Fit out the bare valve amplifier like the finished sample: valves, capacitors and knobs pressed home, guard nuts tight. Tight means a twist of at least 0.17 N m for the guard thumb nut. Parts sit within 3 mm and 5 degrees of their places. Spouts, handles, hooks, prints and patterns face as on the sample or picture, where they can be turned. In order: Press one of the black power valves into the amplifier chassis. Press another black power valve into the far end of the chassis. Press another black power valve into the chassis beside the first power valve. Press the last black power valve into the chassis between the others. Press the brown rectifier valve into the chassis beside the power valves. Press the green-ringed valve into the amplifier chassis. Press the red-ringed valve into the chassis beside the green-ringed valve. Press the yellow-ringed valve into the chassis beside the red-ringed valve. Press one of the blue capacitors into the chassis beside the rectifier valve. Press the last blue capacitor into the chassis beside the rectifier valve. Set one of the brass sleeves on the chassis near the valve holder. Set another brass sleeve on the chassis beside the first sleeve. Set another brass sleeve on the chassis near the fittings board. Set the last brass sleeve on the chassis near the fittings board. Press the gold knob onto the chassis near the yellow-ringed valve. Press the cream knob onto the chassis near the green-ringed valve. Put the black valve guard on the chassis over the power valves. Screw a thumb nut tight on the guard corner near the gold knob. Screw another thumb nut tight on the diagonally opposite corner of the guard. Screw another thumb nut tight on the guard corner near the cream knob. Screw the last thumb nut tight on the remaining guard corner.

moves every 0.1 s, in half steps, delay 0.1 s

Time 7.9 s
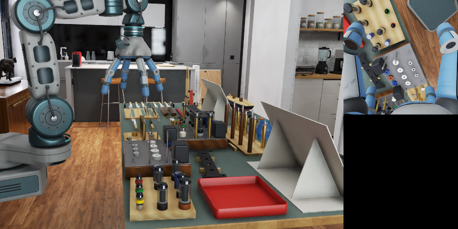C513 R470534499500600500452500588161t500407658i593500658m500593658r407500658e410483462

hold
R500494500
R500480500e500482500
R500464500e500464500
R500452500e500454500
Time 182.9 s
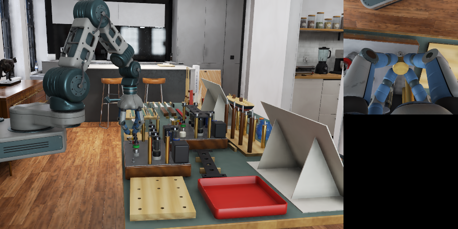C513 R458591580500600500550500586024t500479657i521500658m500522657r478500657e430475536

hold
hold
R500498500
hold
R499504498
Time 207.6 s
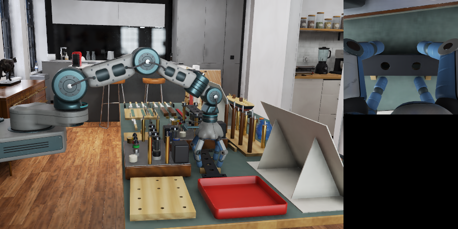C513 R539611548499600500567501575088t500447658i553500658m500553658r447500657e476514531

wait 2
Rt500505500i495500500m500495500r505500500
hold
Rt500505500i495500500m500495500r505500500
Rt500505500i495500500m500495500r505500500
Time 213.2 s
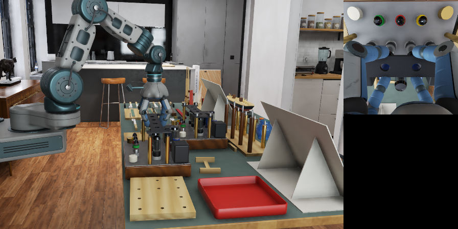C513 R485574556501600500559499581066t500458657i542500657m500543657r457500657e433472519

Ri465501485m498464484r536501485
Ri465501485m498464484r536501485
Ri465501485m498464484r536501485
R500502500i465501485m498464484r536501485
R500510500i465501485m498464484r536501485
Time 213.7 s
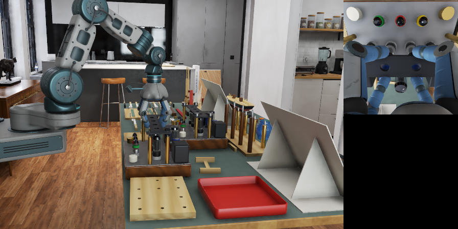C513 R484575556501600500559499581066t500458657i542500657m500543657r457500657e433472520

R500514500i465501485m498464484r536501485
R500510500i465501485m498464484r536501485
R500506500i465501485m498464484r536501485
R500504500i465501485m498464484r536501485
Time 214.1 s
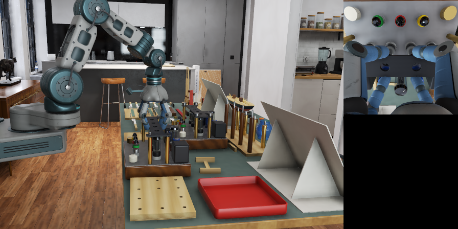C513 R484577556501600500559499581066t500458657i542500657m500543657r457500657e434473520

Ri465501485m498464484r536501485
Ri465501485m498464484r536501485
Ri465501485m498464484r536501485
Ri465501485m498464484r536501485
Ri465501485m498464484r536501485
R500500500t500511497i481500494m499481494r519500494
Rt500499500i499500500m500500501r501500500
Rt500498500i502500500m500502500r498500500
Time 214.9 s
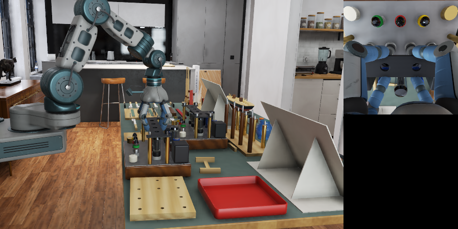C513 R484578556501600500559499581067t500458657i542500657m500543657r457500657e434473521

Rt500496500i504500500m500503500r496500500
Rt500490500i510500500m500510499r490500500
Rt500488501i513500500m500512500r488500500
Ri510500500m500509500r492500500
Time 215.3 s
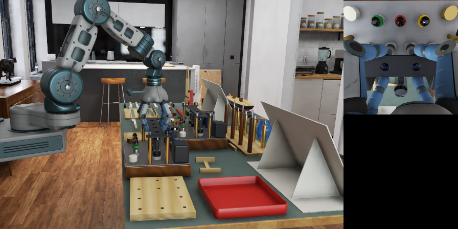C513 R484578556501600500559499581078t500452657i548500657m500548658r451500657e434473521

Rt500497500i504500500m500503500r497500500
hold
Rt500501500i499500500m500499500r501500500
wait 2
R500474500500498500500t500512500i488500500m500488500r512500500
R499450506500496500500
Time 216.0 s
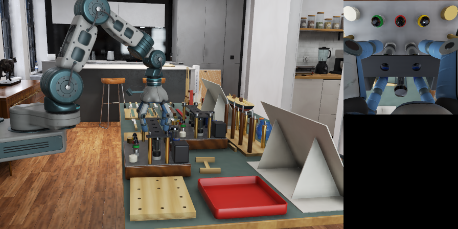C513 R484578556501600500559499581093t500444657i556500657m500556658r444500657e434473521

R498446526500486500500t500512500i488500500m500488500r512500500
R497458549500474502500t500512500i488500500m500487500r512500500
R496476567500468502500t500512500i488500500m500487500r512500500
R495488571500464500500t500512500i488500500m500487500r512500500
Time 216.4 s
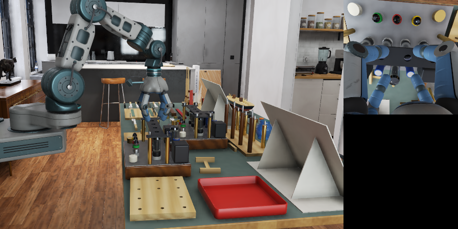C513 R484568561501600501550499587063t500460658i542500658m500542658r458500657e432472521

R494496575500462500500t500503499i496500499m500495499r504500499e515512539
R494500575500462500500t500510496i484500494m500484494r516500494e519516542
R495502573500462500500t500503499i496500499m500495499r504500499
R494504575500462500500t500510497i485500495m500485494r515500495
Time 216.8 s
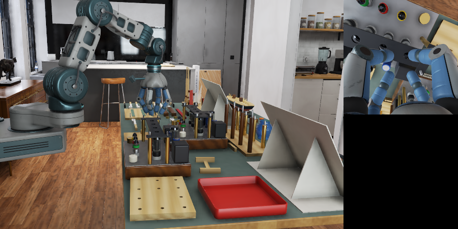C513 R483566576500600500525500597039t500471656i530500656m500529656r470500656e435474529

R494504575500464500500t500498502i503500503m500504503r497500503
R494504575500464500500t500503499i494500498m500494498r506500498
R495504573500462500500t500496502i505500503m500505503r495500503
R495504573500462500500i505500502m500506502r495500502
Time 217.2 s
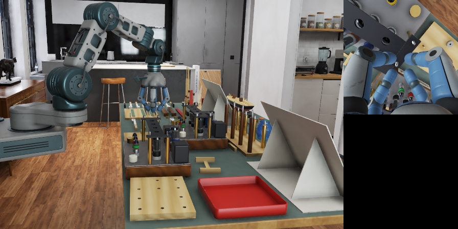C513 R482567592500600500498500600028t500475656i523500655m500522655r477500655e438477540

R494506575502464499500t500496502
R494510575502464499500
R495520573500462500500
R497534573500462500500
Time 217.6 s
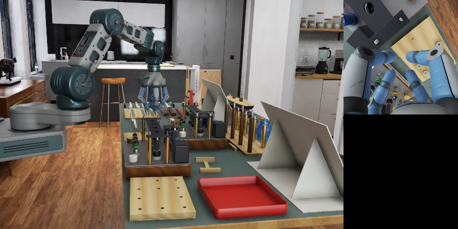C513 R481568608500600501470499595036t500472657i528500657m500527657r473500657e441481552

R496556569500466500500
R496578559500470498500
R497596538500480498500e514552544
R499604520502488499500
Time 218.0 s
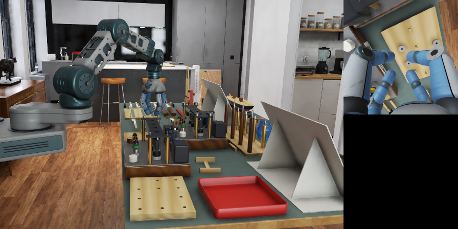C513 R480580622500600500447500585037t500472657i528500657m500528657r472500657e444489566

R501590504
R500568500
R498538500
R499514498500500500500
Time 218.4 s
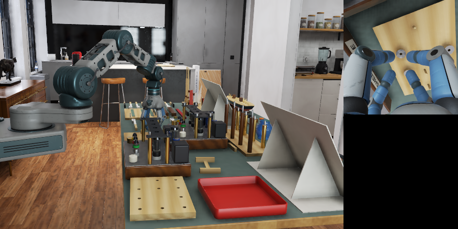C513 R480599625500600500442500582037t500472657i528500657m500528657r472500657e447498571

R500500498
hold
R500504500
R500524500
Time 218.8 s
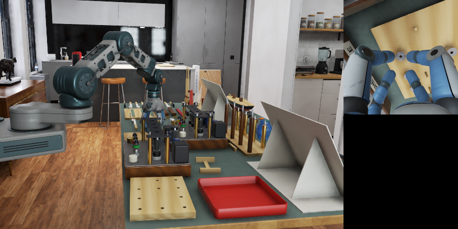C513 R480600625500600500442500581037t500472657i528500657m500528657r472500657e447499572

R500546500500502500500
R502550500
R500542500
R500524500
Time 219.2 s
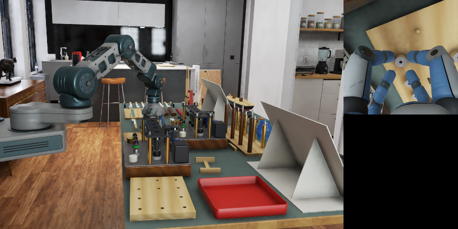C513 R480608625500600500443500582037t500472657i528500657m500528657r472500657e448503574

hold
hold
R500500500
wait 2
R500500500
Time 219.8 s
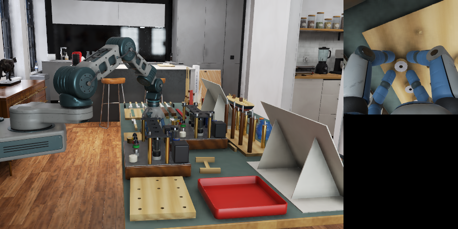C513 R480611625500600500443500582037t500472657i528500657m500528657r472500657e449504575

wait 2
Rt500505500i496500500m500496500r504500500
hold
Rt500505500i496500500m500496500r504500500
Rt500505500i496500500m500496500r504500500
Rt500505500i496500500m500496500r504500500
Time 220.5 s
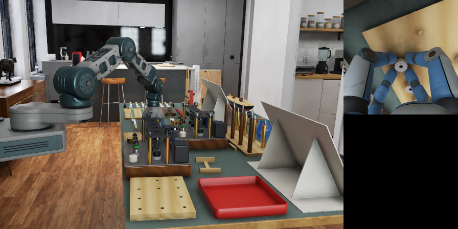C513 R480611625500600500443500582028t500477657i524500657m500524657r476500657e449504575

Rt500505500i496500500m500496500r504500500
Rt500505500i496500500m500496500r504500500
Rt500500499i501500500m500501500r504500500
R500502500t500502499i499500500m500499500r500500501
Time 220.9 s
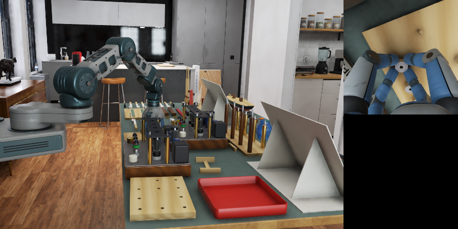C513 R480611625500600500443500582021t500482658i521500658m500522658r480500657e449504575

Rt500510495i486500493m500485493r512500494
Rt500518491i474500486m500473486r524500486
Rt500517491i475500486m500474485r524500486
hold
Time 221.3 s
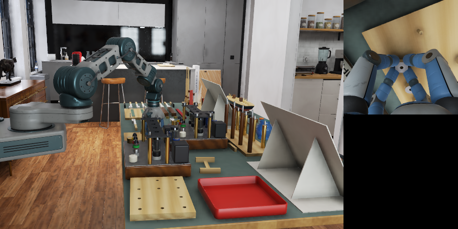C513 R480611625500600500443500582018t500483657i519500657m500520657r482500657e449504575

hold
R500472498500498500500
R499442494500494500500
R495420485500482500500t500517491i475500485m500474484r524500485
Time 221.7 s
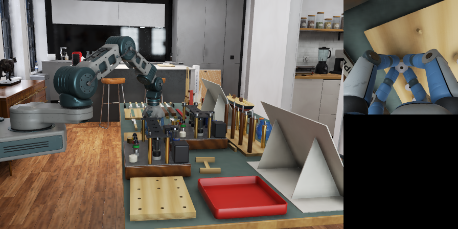C513 R480608625500600500442500581018t500484657i519500657m500520657r482500657e449503574

R493414476500472500500t500518490i473500484m500472483r525500484
R492422471500468500500t500520488i470500481m500469480r528500481
R493436470498466500500t500522487i467500479m500466478r531500479
R493448468498464500500i467500478e487476462
